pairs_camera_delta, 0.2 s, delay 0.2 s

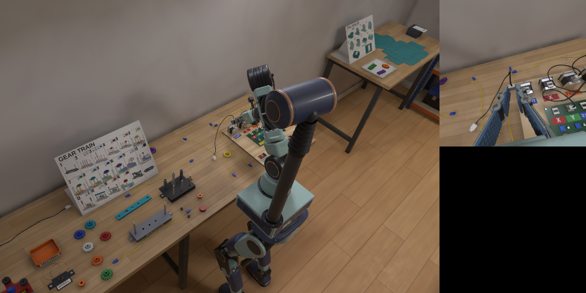R 90 -144 1897, -55 14 82, 71 -44 55, 16. Base. Camera 1384, 9 -70 -71

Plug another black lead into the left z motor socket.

position x=+13 y=+5 z=+41 rotation rx=+1.7 ry=+0.3 rz=+2.1 grip=-16
